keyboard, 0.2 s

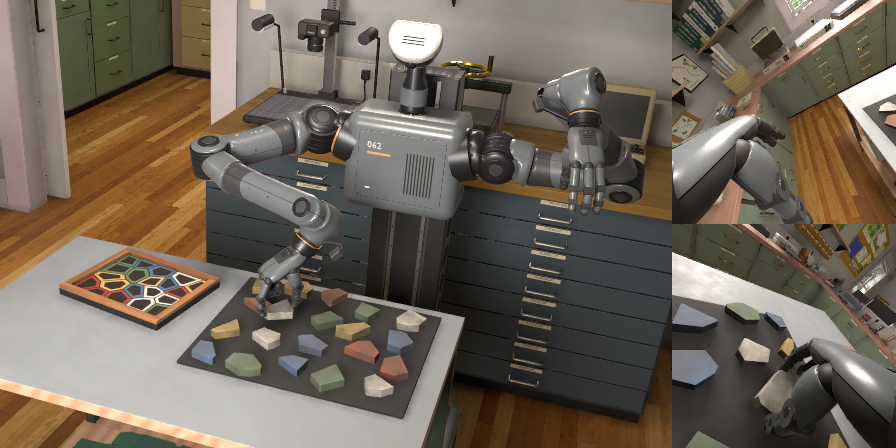R -72 941 1562, -1 100 -1, -91 -2 -41, 39, tips 16 8 123, 27 84 125, 6 44 69, -13 40 61. L 508 606 1493, 0 100 0, 1 0 100, 96, tips 17 13 122, 29 -106 123, 6 -107 125, -18 -107 121. Base. Camera 990, 3 42 91, 100 -6 0

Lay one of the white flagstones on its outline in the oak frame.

R> a4 r14 w3 e2 x15 index -1 0 1 middle 0 0 -2 ring 0 1 -2
